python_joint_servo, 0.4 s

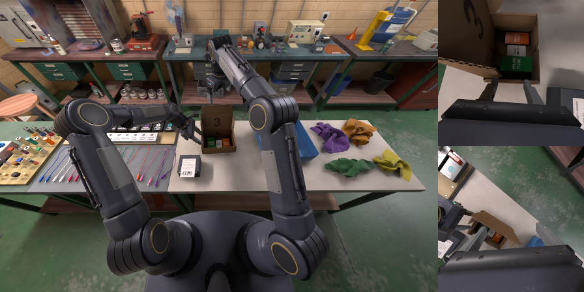R joints -29 60 -8 32 -16 84 -21, 654 -2 267, 24 2 -97, 68 -71 15, 108. L joints 13 48 18 85 -3 47 -87, 550 104 68, 4 -52 -85, -100 -4 -2, 55. Torso joints 372. Base. Head 0 54. Camera 44 1 690, 59 0 -81, 0 -100 0
right.servo_j([-0.498, 1.039, -0.136, 0.554, -0.282, 1.466, -0.369])
right.gripper.move(0.108)
left.servo_j([0.224, 0.834, 0.319, 1.478, -0.053, 0.814, -1.517])
left.gripper.move(0.055)
torso.move(0.372)
base.move(0.000, 0.000, 0.000)
head.move(0.001, 0.943)

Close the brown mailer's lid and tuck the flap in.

right.servo_j([-0.494, 1.047, -0.135, 0.537, -0.280, 1.469, -0.372])
left.servo_j([0.210, 0.858, 0.293, 1.476, -0.071, 0.807, -1.499])
left.gripper.move(0.056)
torso.move(0.371)
head.move(-0.001, 0.943)
